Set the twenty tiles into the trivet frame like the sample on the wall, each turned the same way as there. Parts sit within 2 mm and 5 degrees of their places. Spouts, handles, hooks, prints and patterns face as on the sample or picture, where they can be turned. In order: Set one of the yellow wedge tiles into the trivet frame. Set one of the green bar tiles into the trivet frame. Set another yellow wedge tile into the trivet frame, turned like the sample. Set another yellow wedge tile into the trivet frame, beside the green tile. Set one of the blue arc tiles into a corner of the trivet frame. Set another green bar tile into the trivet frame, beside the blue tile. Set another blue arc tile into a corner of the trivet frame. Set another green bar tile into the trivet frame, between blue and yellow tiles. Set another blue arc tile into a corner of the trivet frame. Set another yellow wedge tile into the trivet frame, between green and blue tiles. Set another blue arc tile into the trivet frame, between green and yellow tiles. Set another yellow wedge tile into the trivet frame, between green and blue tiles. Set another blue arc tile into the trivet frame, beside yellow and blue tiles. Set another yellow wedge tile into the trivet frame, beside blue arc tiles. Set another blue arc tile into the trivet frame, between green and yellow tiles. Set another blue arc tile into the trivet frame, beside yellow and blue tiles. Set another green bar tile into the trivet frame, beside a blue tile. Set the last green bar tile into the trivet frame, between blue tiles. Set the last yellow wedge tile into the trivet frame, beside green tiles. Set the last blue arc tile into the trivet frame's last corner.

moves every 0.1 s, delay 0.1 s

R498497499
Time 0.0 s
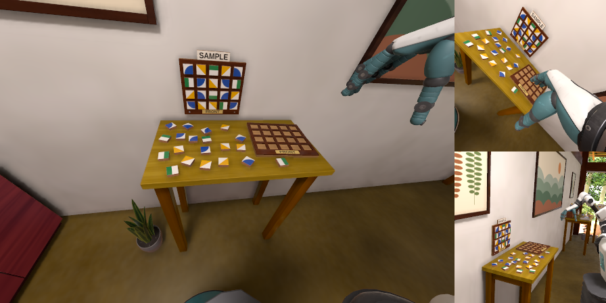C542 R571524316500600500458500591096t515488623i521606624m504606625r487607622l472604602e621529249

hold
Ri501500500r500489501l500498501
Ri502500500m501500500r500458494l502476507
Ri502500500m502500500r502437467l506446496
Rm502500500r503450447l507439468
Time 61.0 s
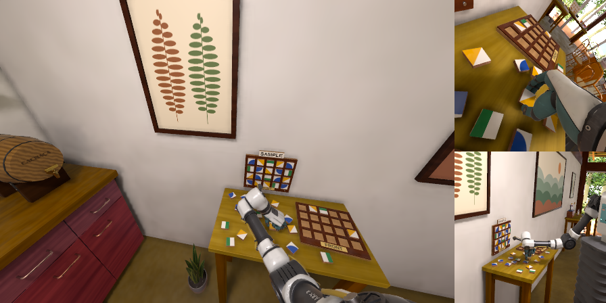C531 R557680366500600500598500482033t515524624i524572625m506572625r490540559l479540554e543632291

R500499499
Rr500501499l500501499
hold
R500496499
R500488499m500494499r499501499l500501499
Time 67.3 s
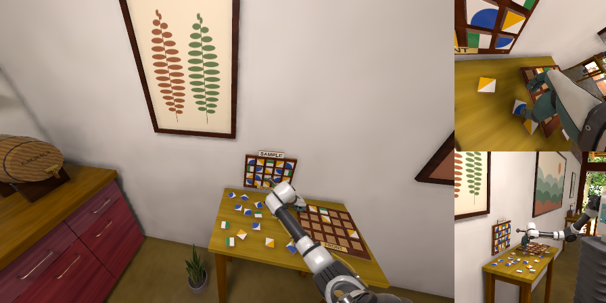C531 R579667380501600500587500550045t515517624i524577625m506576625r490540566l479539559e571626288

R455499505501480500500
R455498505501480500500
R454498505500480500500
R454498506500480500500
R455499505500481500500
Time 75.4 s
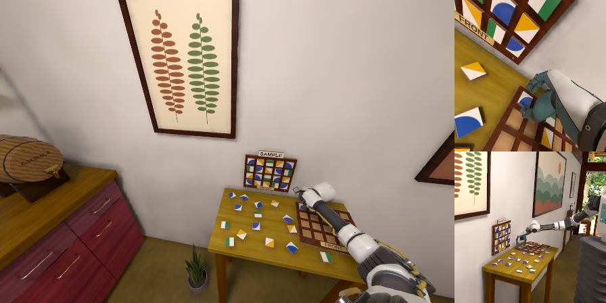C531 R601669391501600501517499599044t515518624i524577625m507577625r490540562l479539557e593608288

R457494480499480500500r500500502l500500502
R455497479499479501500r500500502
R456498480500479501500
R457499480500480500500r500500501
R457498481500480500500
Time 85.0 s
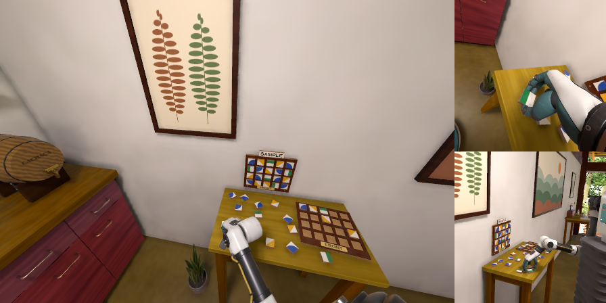C531 R502680351500600500446500584033t515524624i523573625m506572625r490540564l479539557e538642256

Rr500500497l501501498
Rl500500498
Rt500513497r500500497l500500498
Rl500500498
Rr500501497l500501498
hold
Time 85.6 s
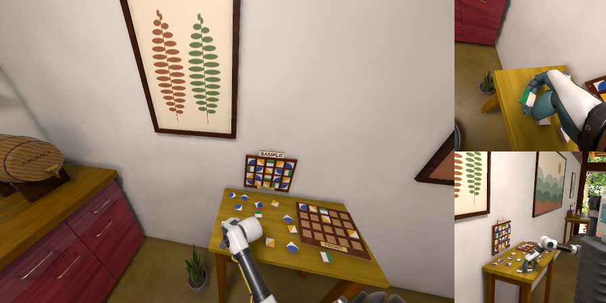C531 R502680351500600500446500584033t515524624i523572625m506572625r490540559l479540553e538642256

hold
R499487499r500501498l500501498
R499475499
R499466500
R499469500r499501499l500501500
R500479499
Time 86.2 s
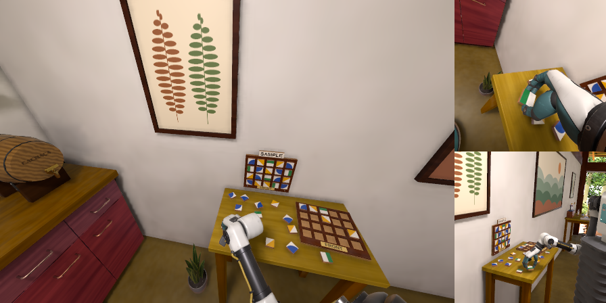C531 R502672351500600500446500584033t515524624i523572625m506572625r490542556l478541551e538642257

hold
hold
R499499500
hold
hold
B501500499
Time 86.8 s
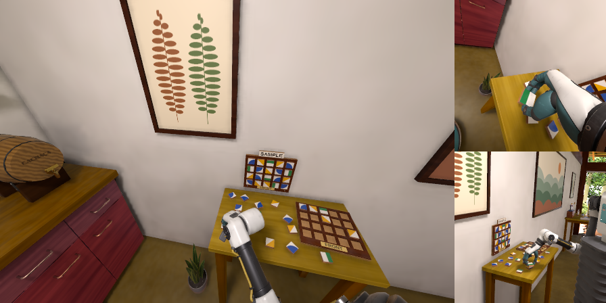C531 R503667351500600500446500584033t515524624i523572625m506572625r490542556l478542551e538642259

B504498490
B511494474
B519489457
B526485445
B529483437
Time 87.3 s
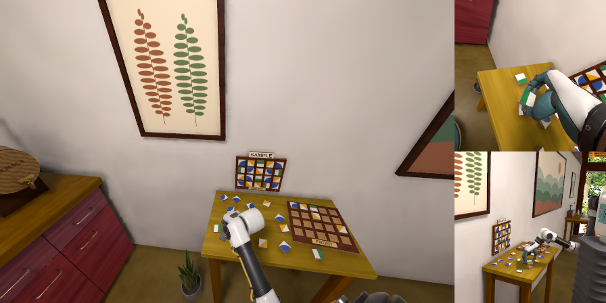C531 R503667352500600500446500584033t515524624i523572625m506572625r490542556l478542551e538642260

B529483436
B525485443
B520488454
B513493470
hold
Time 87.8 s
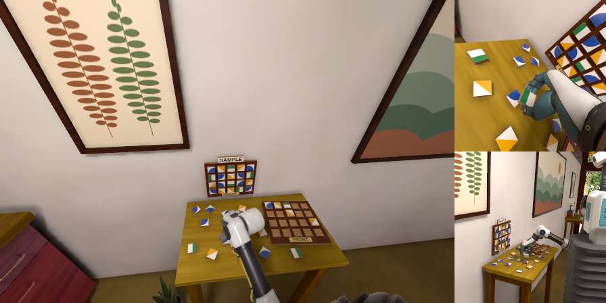C531 R503668350500600500446500584033t515524624i523572625m506572625r490542556l478542551e538642257

hold
hold
hold
hold
R501500502
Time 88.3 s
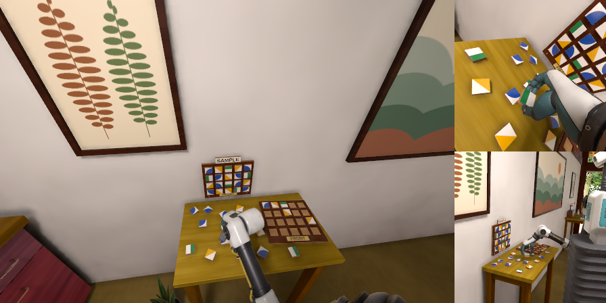C531 R503667351500600500446500584033t515524624i523572625m506572625r490542556l478542551e538642259

R509500506500504500500
R519500511500508500500
R532499519500511500500
R542499526500512500500
R547498530500512500500
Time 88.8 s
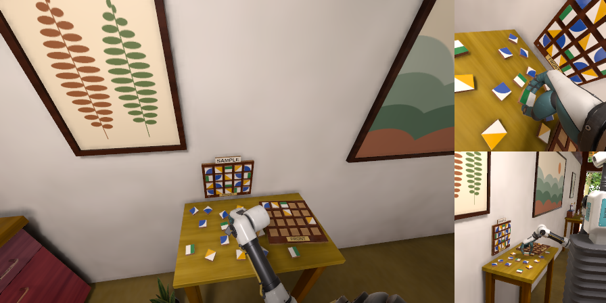C531 R512668356500600500455500590033t515524624i523572625m506572625r490542556l478542551e546641262

R548499530500512499500
R549498531500513499500
R548498530500513500500
R547499530501513500500
R547501529501513500500
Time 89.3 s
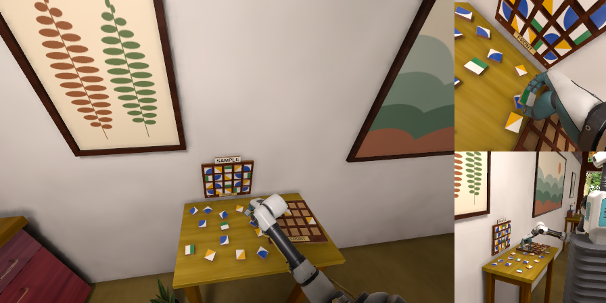C531 R538668373499600499478500597033t515524624i523572625m506572625r490542556l478542551e571631275

R542505526500512499500
R536509522500512499500
R524510515500510500500
R514508509501506500500
R506504503501503499500
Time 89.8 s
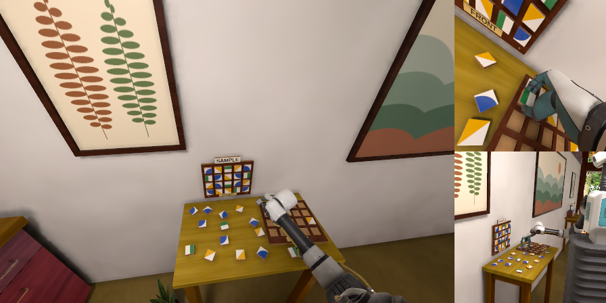C531 R553672383499600499495501600033t515524624i523572625m506572625r490542556l478542551e576627280

hold
R499498499
hold
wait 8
R499503498
R499507498
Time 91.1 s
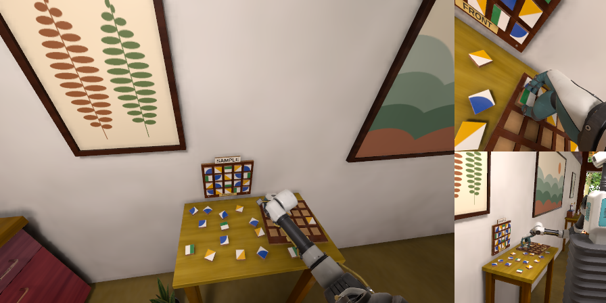C531 R554673383500600500496500600033t515524624i523572625m506572625r490542556l478542551e575627281

R499509498500499500500
R499506499t500510498i500495499m500495499r500501500
R499502499t500503500i500498500m500498500r500501500
Rt500499500i500501500m500501500r500499500
R499499499t500498500i500503500m500503500r500499500
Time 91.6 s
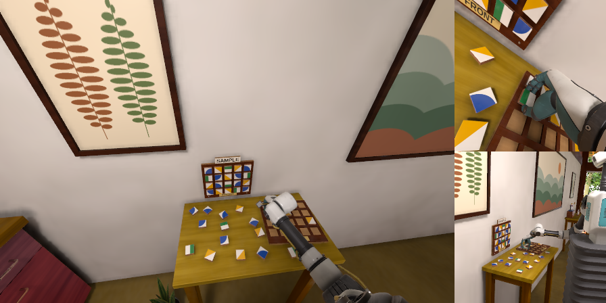C531 R554676383500600500495500600034t515523624i524572625m506572625r490543556l478542551e574628280

hold
hold
Ri500499500
Rt500499500m500502501
R499493499m500503501
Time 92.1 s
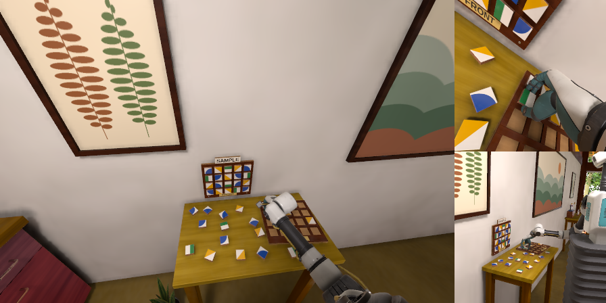C531 R554676383500600500495500600037t515521624i524575625m506573624r490542556l478542551e574628280

R499483499
R494478500500498500500t500498500i500502500m500502500
R484481500500494500500t500497500r500499502l501498502
R469487499500490500500t500497500r500499506l500499503
R454491499500488500500i500501500r500499506l501498505
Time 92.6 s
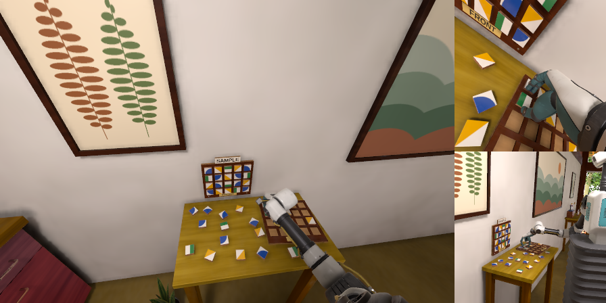C531 R552670383500600500492500600041t515519624i524575625m506576625r490542557l478541552e575627281

R444493500500487500500i500501500r500500503l500499504
R441495501500487500500r500500502
R441497500500486500500r500500502l500500502
R443499499500486500500
R443500499500487500500r500500502l501500502
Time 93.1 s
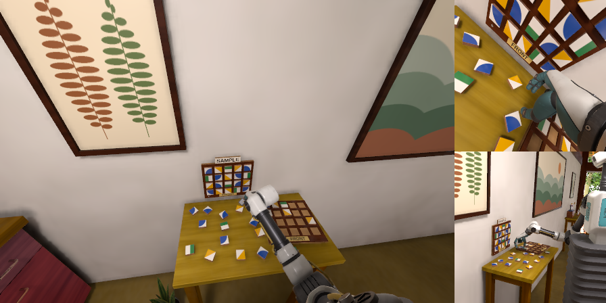C531 R527667383500600500471500596044t514518624i524576625m506576625r490541563l478540557e555633284

R442501499500487500500r500500502
R446506500500487500500
R454512500500486500500l500500501
R466515499500488500500
R478513499500492501500
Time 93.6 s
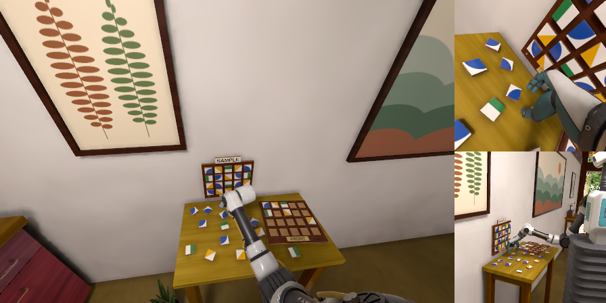C531 R500670383500600500449501586044t514518624i524576625m506576625r490541566l479539559e533634287

R489508499501496501500
R496502499
hold
R499498498500500500500
hold
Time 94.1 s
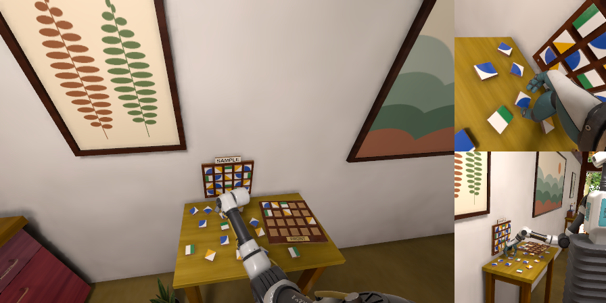C531 R494674383500600500443500582044t514518624i524576625m506576625r490541566l478539560e529633288

R500500499
R500506499
R500511498t501501500
R500511498t501505500i500498500m500498500l500500499
R500507498i500496500m500495500l501500500
R499503499t500504500i500496500
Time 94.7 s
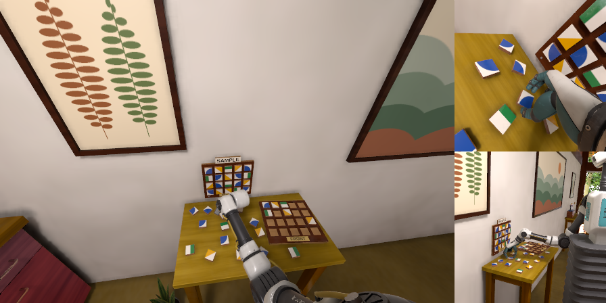C531 R494678383500600500443500582042t515519624i524576625m506576625r490541566l478539559e529633287

R499501499t500504500i500496500m500495500
Rt500499500i500496500m501500500
Ri500499500m500501500
Rt500505499i500499500m500497499
Rt501512498i500497500m499494499r500500497l500500498
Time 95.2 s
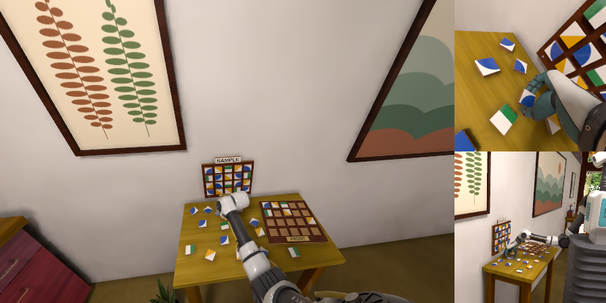C531 R494680383500600500443500582036t515520624i524571625m507572625r490541566l479539559e529633287

Rt501516497i499495499m500493498
Rt501514497i499494499r500500497l500500497
Rt501514497i499493498m500492498r500500497
Rl501500498
Rr500500497l501501498
R500498498l500501498
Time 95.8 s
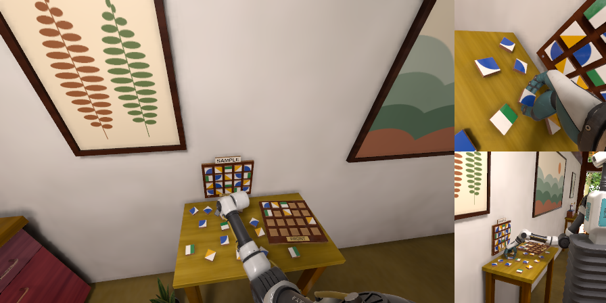C531 R494680383500600500443500582033t515523624i523571625m506571625r490540561l479540556e529633287

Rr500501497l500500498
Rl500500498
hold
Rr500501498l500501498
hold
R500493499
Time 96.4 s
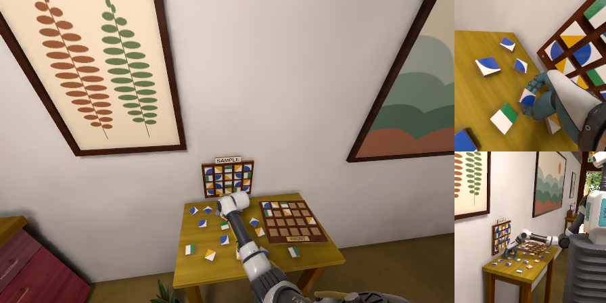C531 R494680383500600500443500582033t515523624i523571625m506571625r490541558l479541552e529634287

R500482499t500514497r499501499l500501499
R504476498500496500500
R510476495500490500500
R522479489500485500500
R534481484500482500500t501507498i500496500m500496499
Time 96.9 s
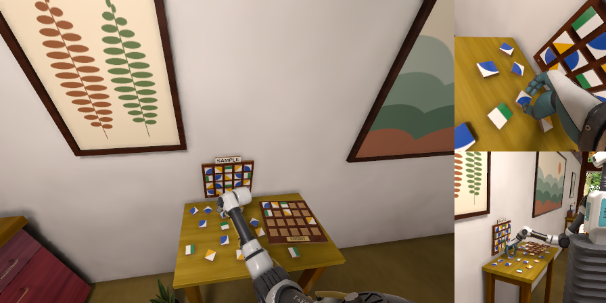C531 R496673382500600500438500578018t515532622i523566624m506565624r490543556l478542551e532633288

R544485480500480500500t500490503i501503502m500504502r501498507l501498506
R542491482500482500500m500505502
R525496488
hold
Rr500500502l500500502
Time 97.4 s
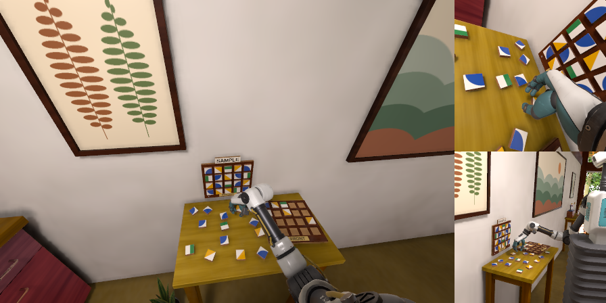C531 R513667375500600500419500559026t515527624i524568626m506568625r491541563l479540556e555632287

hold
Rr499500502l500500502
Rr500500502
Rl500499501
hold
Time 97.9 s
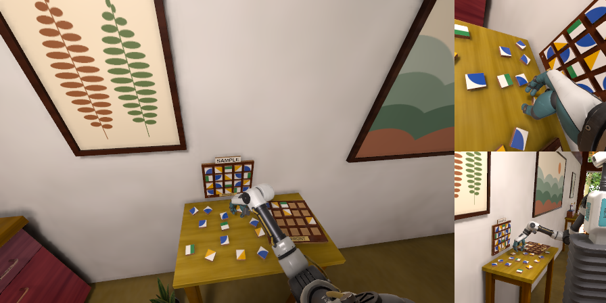C531 R513667375500600500419500559027t515526625i524568626m506568625r490541565l479540559e555632287

hold
hold
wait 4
R497499500500494500500t500491500i500509500m500509500
R493500501500488500500
R488500503500483500500
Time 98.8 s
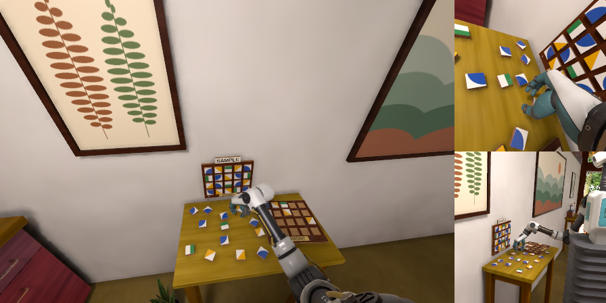C531 R513667375500600500418500557031t515524625i524570626m506570625r491541566l478539559e555632288

R485501503500482500500
R483499504500481500500
R483498504500481499500
R483498505500481500500
R484500504500481500500
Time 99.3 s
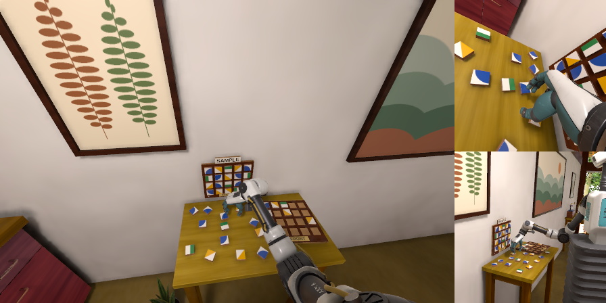C531 R506668377500600500404500529045t515517625i524577626m506577625r491541566l478539559e547628296

R484502504500481500500
R485504504501482500500
R485506503501481500500
R487508503500481500500
R488508502500481500500
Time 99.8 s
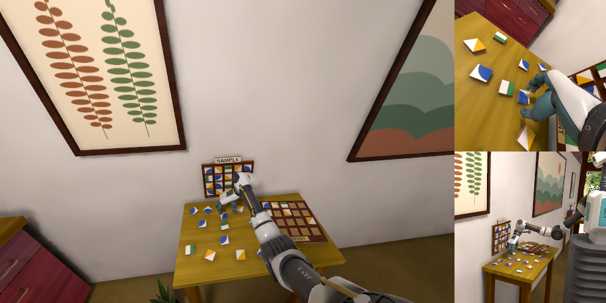C531 R499670379500600500400500497045t515517625i524577626m506577625r491541566l478539559e537622306

R491507502500482500500
R494505500500486500500
R496502500500491500500
R498500499501495500500
hold
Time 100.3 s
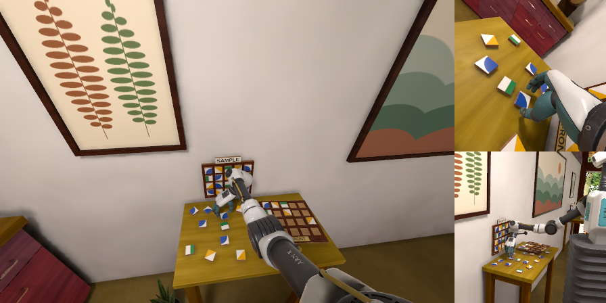C531 R495674381500600499404500471045t515517625i524577626m506577625r491541566l478539559e528611314

hold
hold
R500506498
R500513498t500502500i500499500
R500512498t500507499i500497499m500498499r500500499
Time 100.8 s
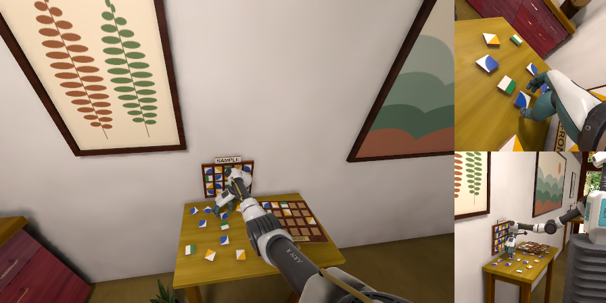C531 R495675381500600500405500469045t515517625i524577626m506577625r491541566l478539559e527611315

R499506499t500506500i500495500m500495500r499500500
R500502498t500505500i500495500
R500501498t500503500i500496500m500496500
Rt499500500i500499500m501500500
Rt500506499i500498500m500498500r500500499
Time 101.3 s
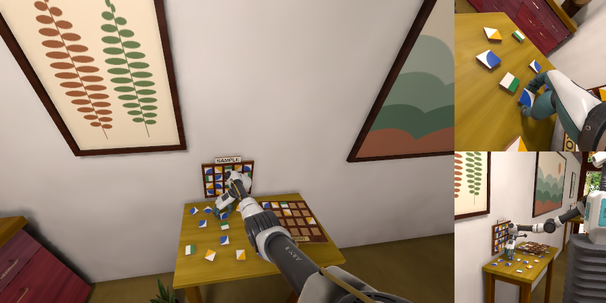C531 R495680381500600500405500469035t515522625i524572625m506573625r490540566l478539559e526608316

Rt501511498i499495499m500496499r500500497l501500497
Rt502515496i499493498m499494498
Rt501513497r500500497
Rt501514497i499492499m500493498r500500497l501501497
hold
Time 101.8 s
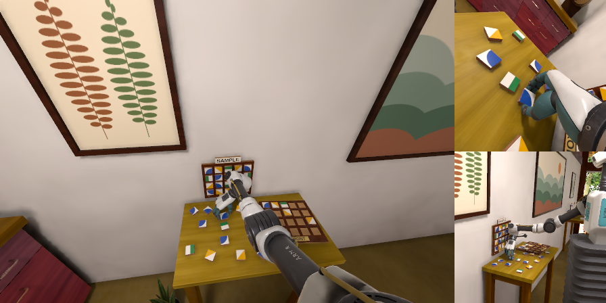C531 R495680381500600500405500469033t515524624i524572625m506572625r490540563l479539557e526608316

R499492498r500500497
R499482498r500501497l500500498
R503476499500504500500
R510477500500510499500r500501497l500500498
R521480501500515499500
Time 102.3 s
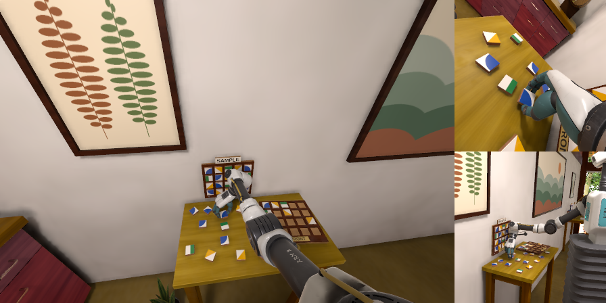C531 R496674381500600500404500473033t515524624i523571626m507572625r490541558l479540553e530614313

R531481503500518500500
R540484504500520501500r500501499l500501499
R544490505500521501500
R545495505500520500500
R545497506500521500500
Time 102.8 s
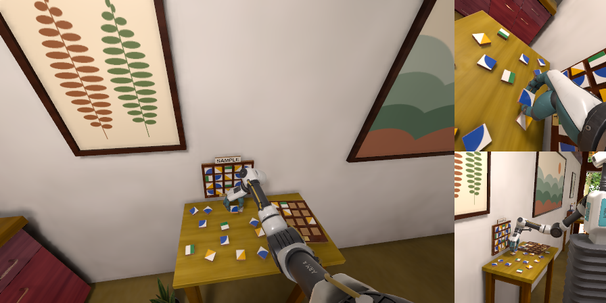C531 R511667383500600500400500501033t515524624i523571626m507572625r490542556l478541551e545619308

R545498506500521500500
R545498505500520500500
R546498505500520500500
R546498506500520500500
R545498505500520500500
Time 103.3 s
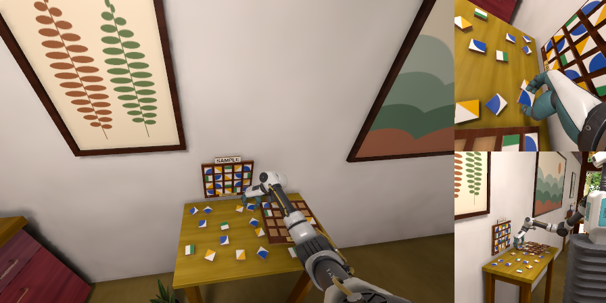C531 R533667386500600500407500536033t515524624i523571626m507572625r490542556l478541551e565619302

R545498505501521500500
R546498505501521499500
R546498506500520500500
R546498506500520500500
R545498506500520500500
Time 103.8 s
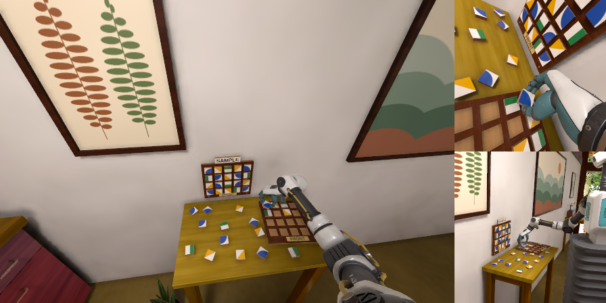C531 R556667390500600500425500566033t515524624i523571626m507572625r490542556l478541551e580614296

R545499505500521499500
R545498506501520499500
R546498506501521499500
R545498506500520500500
R545499505500520500500
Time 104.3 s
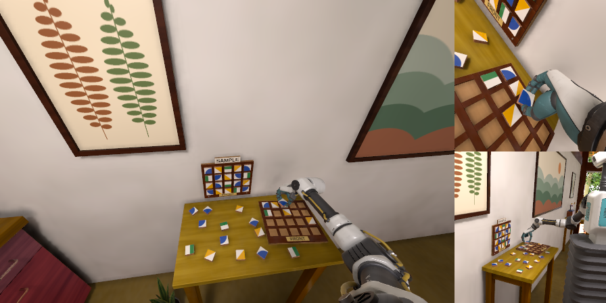C531 R579667393500600500452500588033t515524624i523571626m507572625r490542556l478541551e589608293

R544501505500520500500
R542504505500521499500
R536508505500521499500
R527509503501518499500
R517508501501512499500
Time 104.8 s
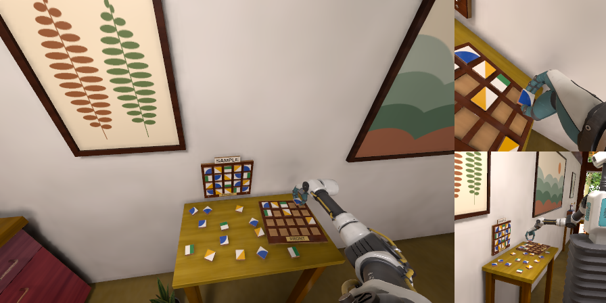C531 R600669397500600500485500599033t515524624i523571626m507572625r490542556l478541551e589606295

R508504500500507499500
R502501499
R499498499500501500500
hold
hold
hold
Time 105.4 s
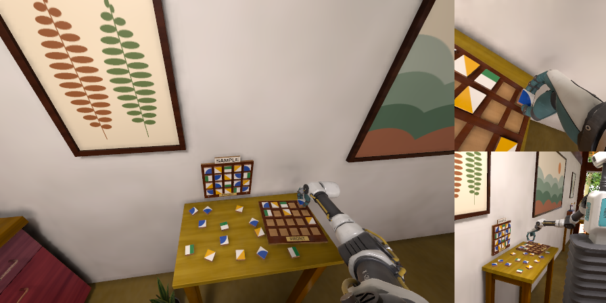C531 R605672397500600500498500600033t515524624i523571626m507572625r490542556l478541551e587607297

Rt502514497i500492498m499493499r500501499l500501500
hold
R499497499
hold
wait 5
R501499499497498503500
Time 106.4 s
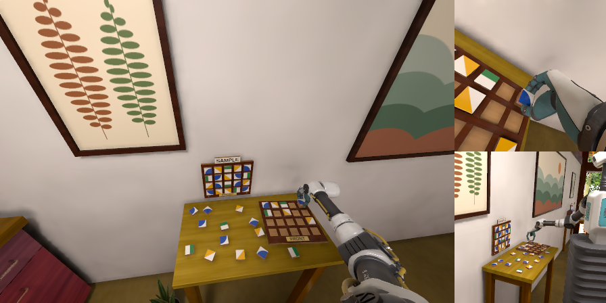C531 R605672398500600500498500600033t516523624i524571625m506571625r490543556l478542551e587607297

R501501500495496507500
R499502500496496506500
R497504499498498503500
R498504498
R499503497
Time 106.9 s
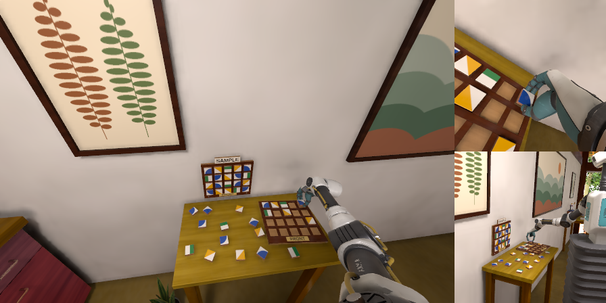C531 R606674398494600495493505600033t516523624i524571625m506571625r490543556l478542551e582604304

R499502497
R499502497t501511498i499495499m500495499
Rt500504500i500498500m500499500
R499500497t500499500i500501500m500501500
Rt500497500i500504500m500504500
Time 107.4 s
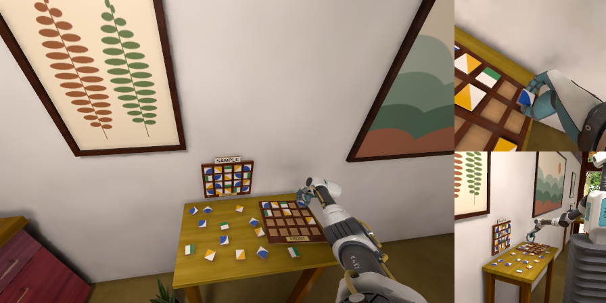C531 R606675398493600495493505600034t516522625i524571625m506571625r490543556l478542551e581604306

Ri500504500m500504500
hold
Ri500501500
Rm500504501
hold
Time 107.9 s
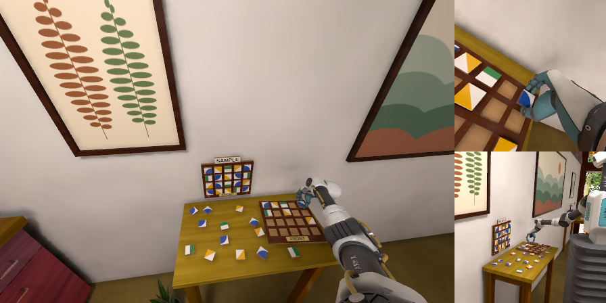C531 R606676398493600495493505600040t516519625i524575625m506574625r490543556l478542551e580604306

Rm500504501
hold
Rm500504502
R498498498m500505502
hold
R498498498
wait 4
R498488498
R498479498500500499500m500505501
R499480497503500496500t500499500m500500499r500499502l500499501
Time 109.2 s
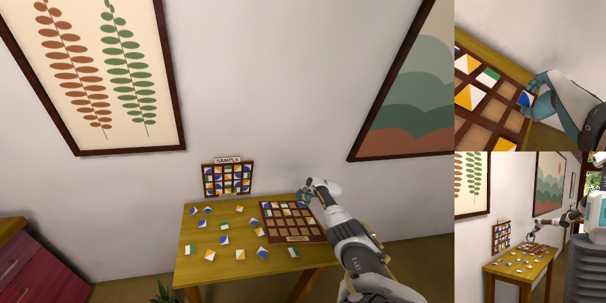C531 R606673398494600495493505600042t516519625i524575625m506578627r490543556l478542551e581604305

R497489495505501494500t500497500i500502500r500497503l500500503
R494494490504506495500m500498499r500498506l500499503
R491493485502512497500t499498500r500499504l501498506
R487491478501516499500m500499500
R484491472500518500500r500500502l500500503
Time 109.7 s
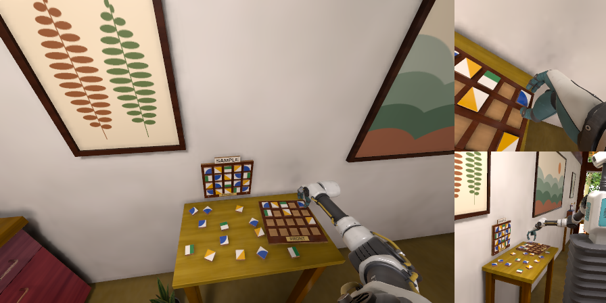C531 R604669394501600500504500600045t515517625i524577625m506577625r490540561l478540556e591606293

R481494468500520501500r500500502l500500502
R480496466500521501500r500500502
R480498465500522501500r500500502
R480498465500522501500r500500502
R480499465500521501500r500500502
